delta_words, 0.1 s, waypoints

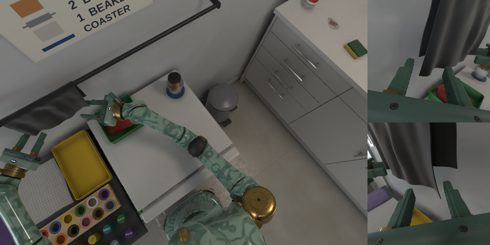R -374 701 278, -99 9 9, 9 1 100, 46. L -539 691 176, 26 7 96, 97 0 -26, 47. Base. Camera 1795, 0 95 31, 100 0 0

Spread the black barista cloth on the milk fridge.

R up 1 away 2 tipaway 1 close 4 L right 0 tipleft 1 close 5 B500500500
